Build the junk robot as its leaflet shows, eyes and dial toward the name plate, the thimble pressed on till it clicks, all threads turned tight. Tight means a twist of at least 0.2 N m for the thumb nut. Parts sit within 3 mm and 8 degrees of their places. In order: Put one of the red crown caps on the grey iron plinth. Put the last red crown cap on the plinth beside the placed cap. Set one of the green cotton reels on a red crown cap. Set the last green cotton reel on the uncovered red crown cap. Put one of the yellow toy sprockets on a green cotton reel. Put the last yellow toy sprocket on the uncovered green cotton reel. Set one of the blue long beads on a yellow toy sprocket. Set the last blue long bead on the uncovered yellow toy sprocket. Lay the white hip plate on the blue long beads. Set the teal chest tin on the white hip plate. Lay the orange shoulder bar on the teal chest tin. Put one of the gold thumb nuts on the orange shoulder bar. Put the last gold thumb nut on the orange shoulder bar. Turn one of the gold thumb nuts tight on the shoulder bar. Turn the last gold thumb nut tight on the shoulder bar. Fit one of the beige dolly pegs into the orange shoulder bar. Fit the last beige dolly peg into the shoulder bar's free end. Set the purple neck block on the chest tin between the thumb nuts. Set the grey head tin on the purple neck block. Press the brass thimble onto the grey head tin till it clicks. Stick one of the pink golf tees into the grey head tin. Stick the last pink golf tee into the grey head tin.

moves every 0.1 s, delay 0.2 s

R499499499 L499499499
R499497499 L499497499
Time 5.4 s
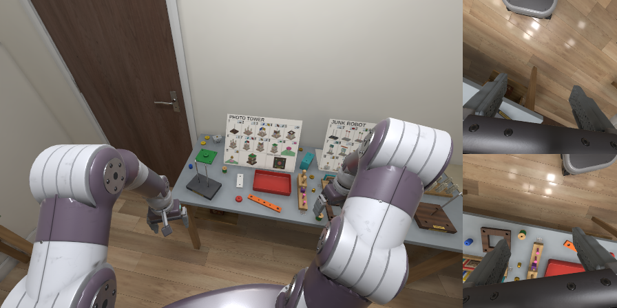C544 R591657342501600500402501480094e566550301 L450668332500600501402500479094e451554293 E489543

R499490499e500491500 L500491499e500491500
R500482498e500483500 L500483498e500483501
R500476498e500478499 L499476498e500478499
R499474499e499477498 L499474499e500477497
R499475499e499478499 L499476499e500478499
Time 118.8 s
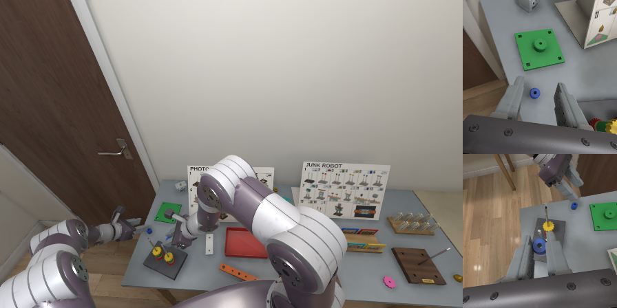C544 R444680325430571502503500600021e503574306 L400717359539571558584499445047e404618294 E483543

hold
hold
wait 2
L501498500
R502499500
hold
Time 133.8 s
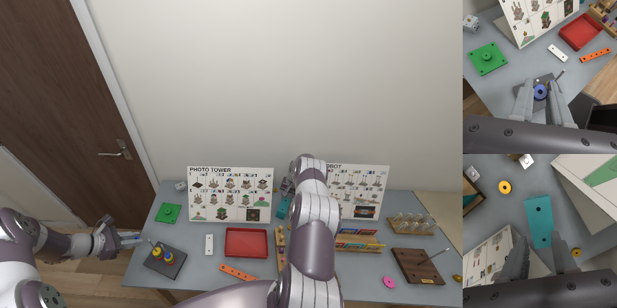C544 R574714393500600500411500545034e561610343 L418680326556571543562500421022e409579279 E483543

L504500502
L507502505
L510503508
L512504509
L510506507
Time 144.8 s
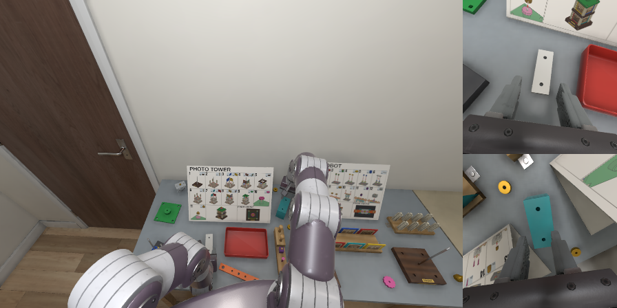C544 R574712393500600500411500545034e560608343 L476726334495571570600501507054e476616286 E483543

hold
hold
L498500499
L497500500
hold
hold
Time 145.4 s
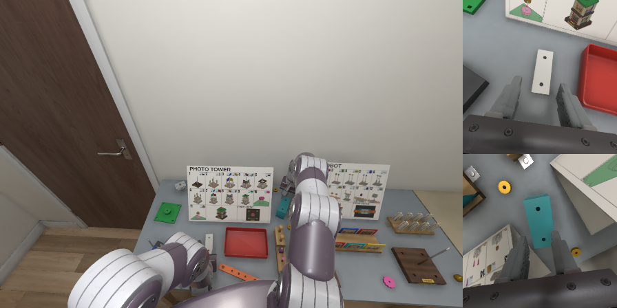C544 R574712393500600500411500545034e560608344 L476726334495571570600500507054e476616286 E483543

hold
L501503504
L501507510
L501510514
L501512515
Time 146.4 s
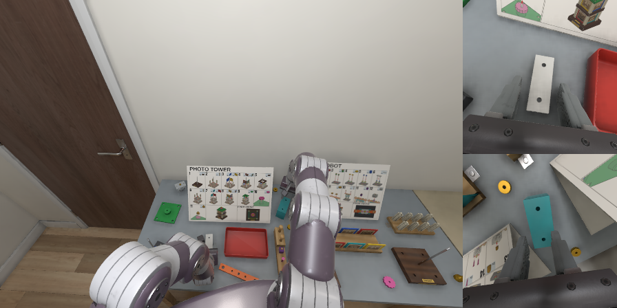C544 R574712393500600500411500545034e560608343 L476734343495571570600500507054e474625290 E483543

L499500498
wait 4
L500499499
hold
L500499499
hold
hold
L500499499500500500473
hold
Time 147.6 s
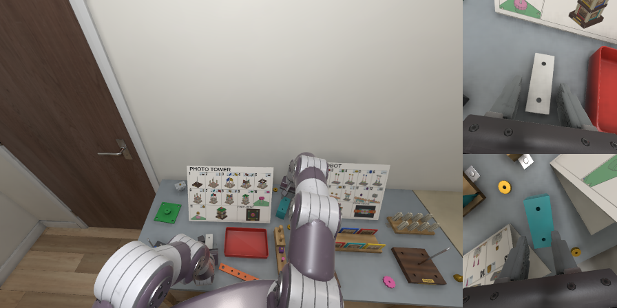C544 R574712393500600500411500545034e560608343 L477736343495571570600500507054e474627290 E483543

hold
hold
L499499499500500500492
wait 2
L498492499501499500500
L495483499501496500500
L485471500500488500500
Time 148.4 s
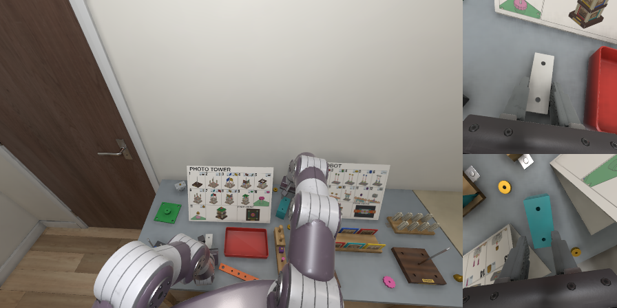C544 R574712393500600500411500545034e560608343 L476735343495571570600501507033e474627290 E483543

L474462500500480500500
L468457501500474500500
L465455501500472501500
L465455500500471501500
L465455499501471501500
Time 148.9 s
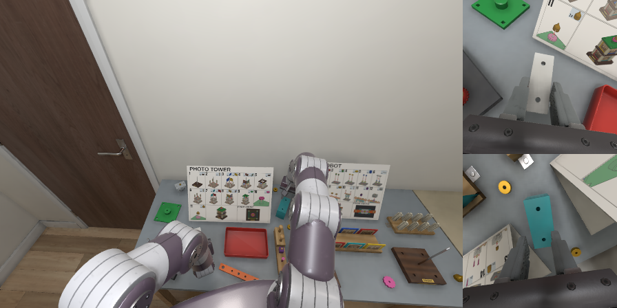C544 R574712393500600500411500545034e560608344 L465717343474571565593499538033e474611291 E483543

L465455499501471502500
L465455498500471502500
L466455498500471501500
L468456498500471501500
L474464497499476501500
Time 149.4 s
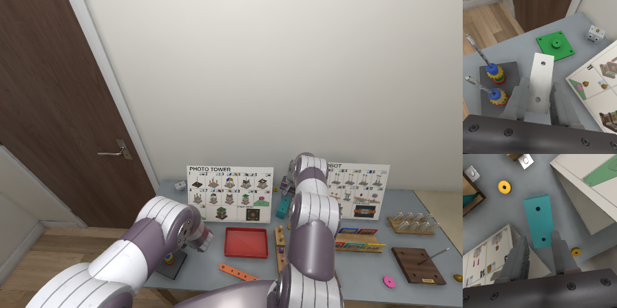C544 R574712393500600500411500545034e560608344 L447693343445571544562500579033e471590293 E483543

L481474497499483501500
L489486498500491500500
hold
hold
L500499499
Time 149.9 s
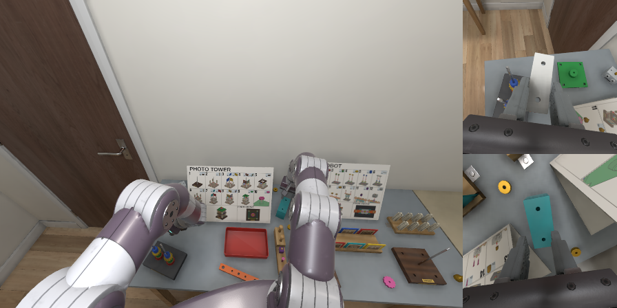C544 R574712393500600500411500545034e560608343 L437680342434571524534500594033e466579295 E483543

L499499498
L498499493
L496500488
L495500482
L493500477500499501500
L493499476
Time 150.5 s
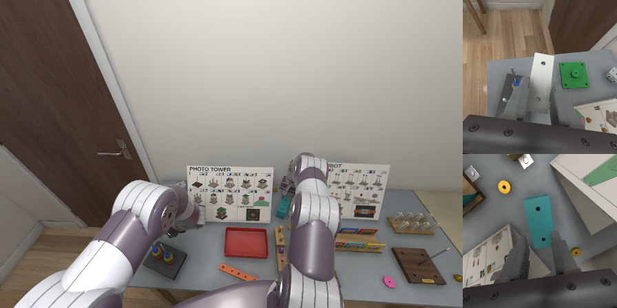C544 R574712393500600500411500545034e560608343 L436680339434571524534500594033e466578294 E483543

L494500478
L495504481
L495507485
L497506491
L499505496
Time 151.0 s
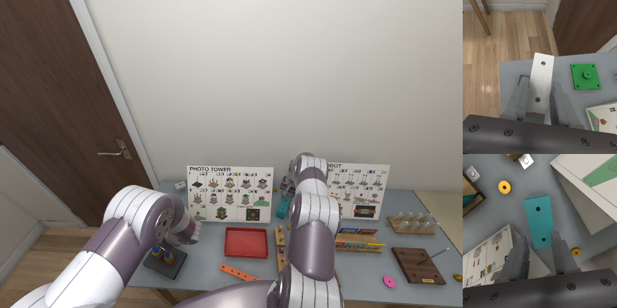C544 R574712393500600500411500545034e560608344 L433681328433571524534500594033e465576290 E483543

L499503498
hold
hold
hold
L499502499
L499504499
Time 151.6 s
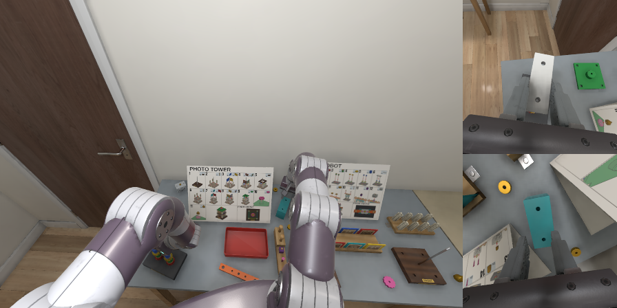C544 R574712393500600500411500545034e560608344 L433683326433571523533500594033e465578290 E483543

L499505499
L499505498
hold
hold
hold
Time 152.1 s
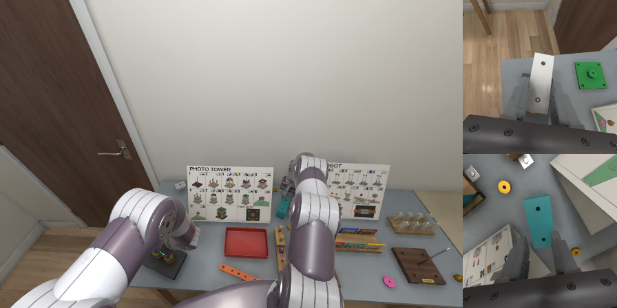C544 R574712393500600500411500545034e560608343 L432686326433571523533500594033e465580291 E483543

L499502499
L498506499
L498506500
L499505499
L500503498
L502501498
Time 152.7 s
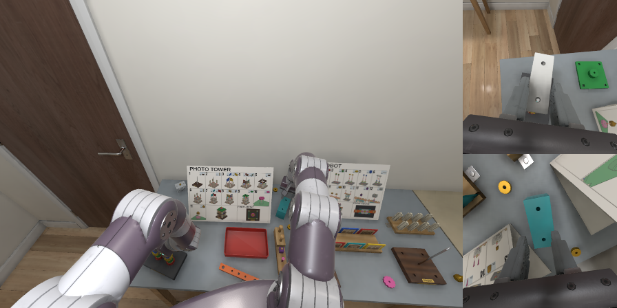C544 R574712393500600500411500545034e560608344 L432688327433571523533500594033e465582292 E483543

L503501498
L502501498
L501501498
L500502498
hold
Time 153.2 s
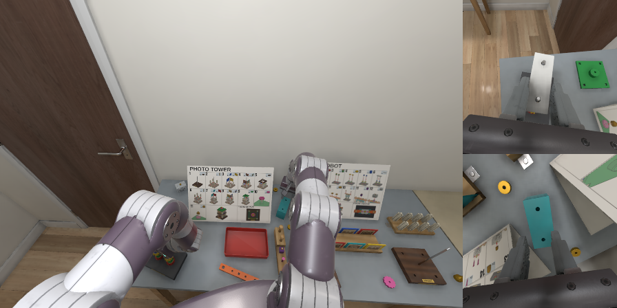C544 R574712393500600500411500545034e561608343 L433689326433570524533500594033e466583292 E483543

L499500498
hold
hold
hold
L500509499
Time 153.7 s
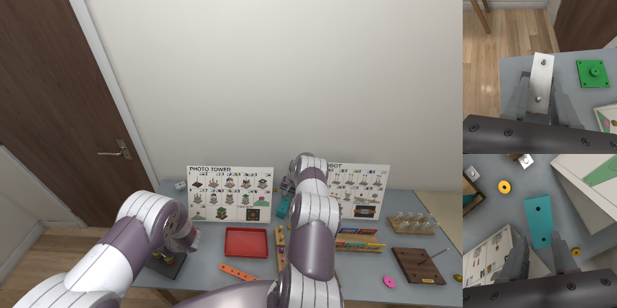C544 R574712393500600500411500545034e560608343 L432690326433571524534500594033e466583292 E483543

L500520499
L500528498
L500532498
L500530498
L500524498
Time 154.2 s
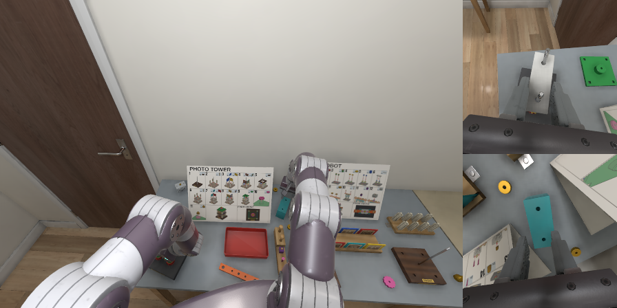C544 R574712393500600500411500545034e560608343 L432699327433570523533501594033e467591295 E483543

L500515498
L500508498
hold
hold
hold
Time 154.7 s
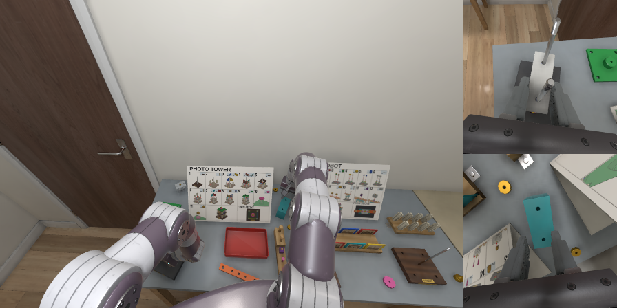C544 R574712393500600500411500545034e560608343 L433709326433570524534500594033e467601297 E483543

L500499498500500499514
hold
L500499498500500500500
L499499499
hold
hold
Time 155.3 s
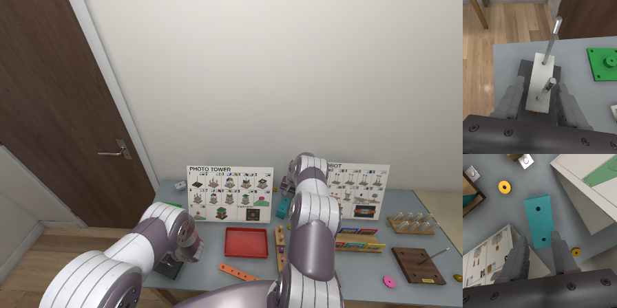C544 R574712393500600500411500545034e560608344 L433709326433571524534500594047e467601297 E483543

hold
R496508495500500500533 L499492499
R493516492 L499483499
R494512494 L497469499
L494457499
L491451499
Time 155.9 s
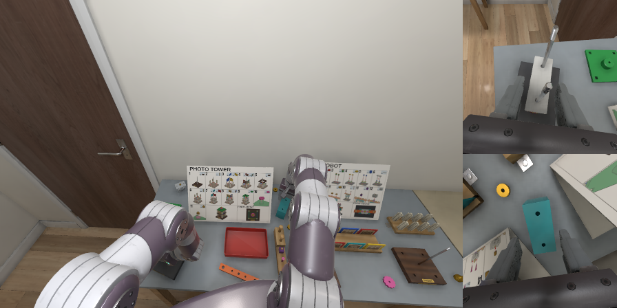C544 R573716392500600500411500545068e560610344 L432705326433571524534500594047e467598297 E483543

L487451497500499499500
L477461490499498496500
L465473484497496494500
L457488480497495492500
L455501477497495491500
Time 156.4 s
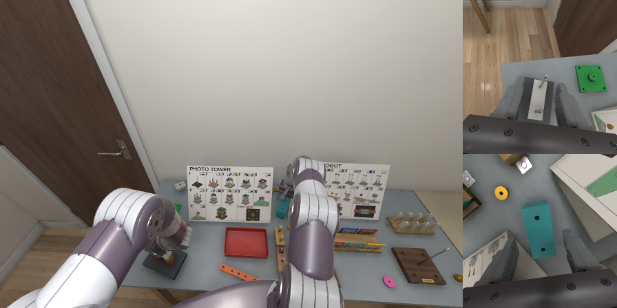C544 R572717391500600500411500545067e559611344 L426682325436573523533499594047e459575288 E483543

L456509476497495491500
L457514476497495491500
L458517477497496491500
L459521477498496491500
L461527478498496491500
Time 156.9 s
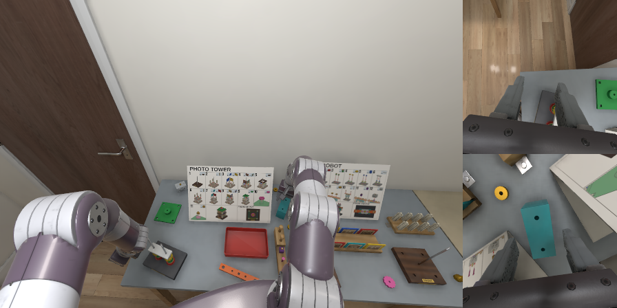C544 R572717391500600500411500545067e560611344 L403683314447584514525500597047e440570282 E483543

L465532480498496492500
L472539484499497494500
R500499499 L479543488499498495500
L488537492
L494528495500499499500
